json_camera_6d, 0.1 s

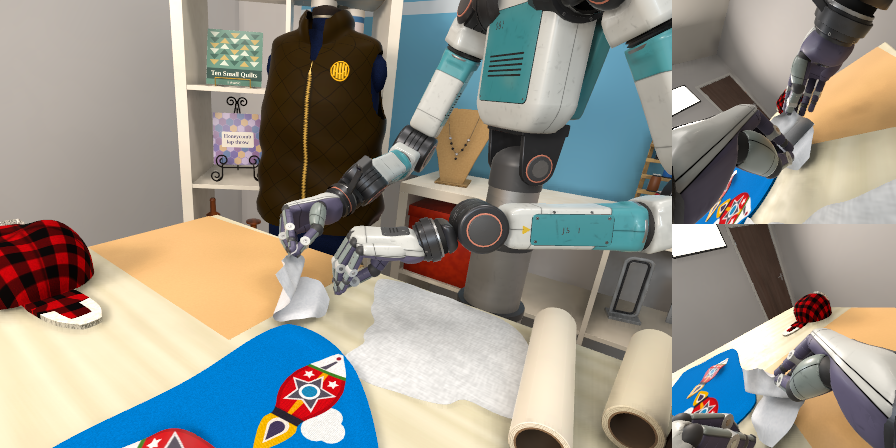R -66 41 658, -10 76 -64, -99 -12 0, 0, tips 15 46 121, 21 53 121, 3 50 124, -13 48 120, -28 50 106. L 10 91 633, -55 78 29, 83 53 15, 0, tips 15 -45 122, 21 -55 121, 4 -51 123, -12 -51 120, -28 -53 107. Camera 1122, 6 -94 -32
{"right": {"position": [-0.066, 0.041, 0.658], "rotation": [0.081, -0.637, -0.766, -0.992, -0.125, -0.001], "gripper": 0.000, "thumb": [0.015, 0.046, 0.121], "index": [0.021, 0.053, 0.121], "middle": [0.003, 0.050, 0.124], "ring": [-0.013, 0.048, 0.120], "little": [-0.028, 0.050, 0.106]}, "left": {"position": [0.010, 0.091, 0.633], "rotation": [0.035, -0.322, 0.946, 0.832, 0.534, 0.151], "gripper": 0.000, "thumb": [0.015, -0.045, 0.122], "index": [0.021, -0.055, 0.121], "middle": [0.004, -0.051, 0.123], "ring": [-0.012, -0.051, 0.120], "little": [-0.028, -0.053, 0.107]}}

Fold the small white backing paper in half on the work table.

{"right": {"position": [-0.066, 0.041, 0.658], "rotation": [0.082, -0.637, -0.767, -0.992, -0.125, -0.002], "gripper": 0.000, "thumb": [0.023, 0.086, 0.091], "index": [0.019, 0.029, 0.109], "middle": [0.006, 0.034, 0.115], "ring": [-0.013, 0.048, 0.120], "little": [-0.028, 0.051, 0.106]}, "left": {"position": [-0.002, 0.094, 0.635], "rotation": [0.061, -0.320, 0.945, 0.831, 0.541, 0.129], "gripper": 0.000, "thumb": [0.015, -0.048, 0.120], "index": [0.021, -0.053, 0.121], "middle": [0.004, -0.049, 0.122], "ring": [-0.012, -0.052, 0.120], "little": [-0.028, -0.053, 0.107]}}
